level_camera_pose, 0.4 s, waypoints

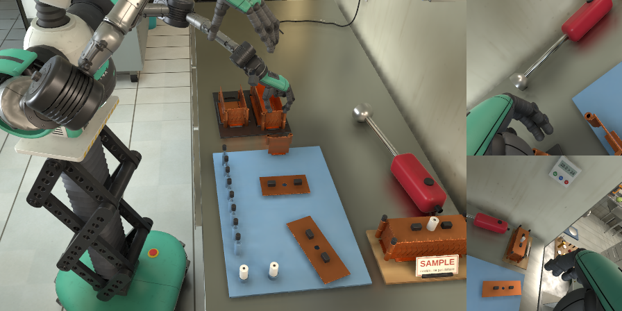R 21 413 778, 0 100 0, 98 0 -18, 96, tips 15 -12 123, 21 106 124, 4 106 125, -13 107 122, -28 104 102. L 152 853 1144, 5 100 -1, -99 5 -9, 31, tips 15 -24 125, 24 -70 125, 7 -70 126, -10 -40 66, -22 -39 60. Base. Camera 990, 1 68 73, 100 -1 0
R505603444500600500598500482096t500500500i500500500m500500500r500500500l500500500 L538713536505600499401505491031t500500500i500500500m500500500r500500500l500500500 B500500500

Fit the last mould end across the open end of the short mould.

L539714530503600502420504441031r500499500 B500501500
